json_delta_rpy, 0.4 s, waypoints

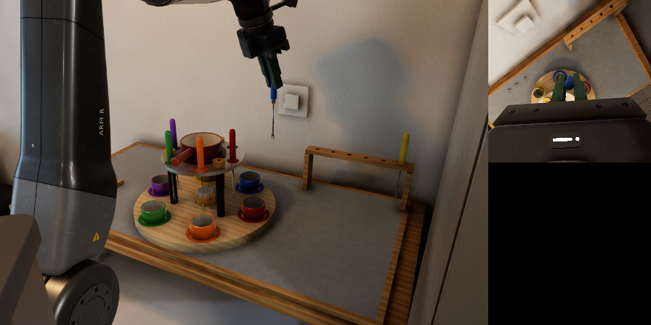R 466 -406 314, 11 -33 -94, -94 -33 0, 13. Base. Camera -337 -146 511, 88 -21 -42, -23 -97 -1

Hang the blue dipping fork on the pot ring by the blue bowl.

{"arm": {"position": {"x": 24.5, "y": 81.4, "z": 2.5}, "rotation": {"roll": 0.2, "pitch": -0.1, "yaw": 0.1}, "grip": 0.08}, "base": {"forward": 0.1, "left": 0.1, "turn_left": 0.0}}
